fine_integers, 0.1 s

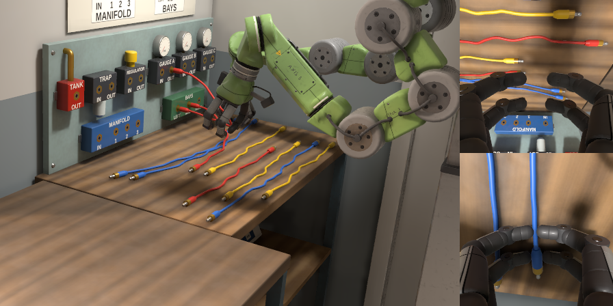R 630 -299 -2, 1 1 -100, 97 24 1, 3, tips 18 -10 131, 18 8 132, -18 15 131, -18 -15 131. L 432 201 138, 31 0 -95, 0 100 0, 23, tips 19 19 131, 18 -19 131, -18 -20 131, -18 20 131. Base. Camera -218 1524 589, 40 -86 -32, -89 -45 9
62953,-29852,-185,19300,24769,133,273,1848,-1034,13141,1842,839,13160,-1842,1483,13064,-1842,-1465,13055,43218,20104,13806,23,28230,-12,2279,1871,1943,13080,1842,-1936,13061,-1842,-1951,13091,-1842,1960,13061,0,0,0

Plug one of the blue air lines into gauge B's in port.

62880,-29864,-450,19314,24783,91,0,1848,64,12335,1842,-907,11853,-1842,-267,12014,-1842,285,12005,43256,20083,13795,24,28236,-8,2287,1794,1970,13089,1842,-1986,13064,-1842,-2003,13129,-1842,2016,13102,2,5,-1
